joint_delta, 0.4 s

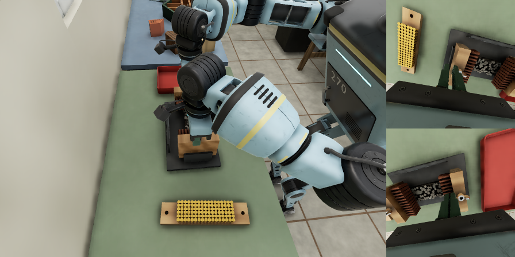R joints 124 11 -82 60 -91 100 48, 625 -82 145, -1 0 -100, 0 -100 0, 2. L joints 122 18 -79 65 -93 101 47, 625 129 146, 0 0 -100, 0 -100 0, 9. Torso joints 367. Base. Camera 683 430 596, -10 -60 -80, -99 11 4

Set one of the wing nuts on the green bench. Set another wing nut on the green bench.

R513520508521508516503534 L514485505495507512511527 B500500500
